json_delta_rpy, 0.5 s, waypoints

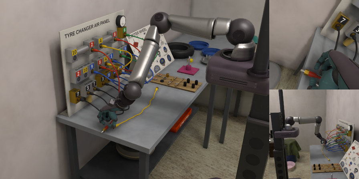R 531 330 822, 2 17 -99, 99 -13 0, 11, tips 17 28 106, 17 66 108, 6 43 74, -10 40 66, -21 40 59. Base. Camera -172 1310 1616, 44 -78 -45, -87 -50 1

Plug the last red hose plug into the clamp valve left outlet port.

{"arm": {"position": {"x": 2.4, "y": 2.4, "z": -19.7}, "rotation": {"roll": 0.1, "pitch": 0.2, "yaw": 0.2}, "grip": 0.12, "thumb": {"thumb_x": 0.0, "thumb_y": -0.3, "thumb_z": 0.0}, "index": {"index_x": -0.7, "index_y": 0.0, "index_z": 0.3}, "middle": {"middle_x": -0.1, "middle_y": 0.2, "middle_z": 0.3}, "little": {"little_x": 0.3, "little_y": 0.0, "little_z": 0.1}}, "base": {"forward": 0.1, "left": 0.5, "turn_left": 0.0}}
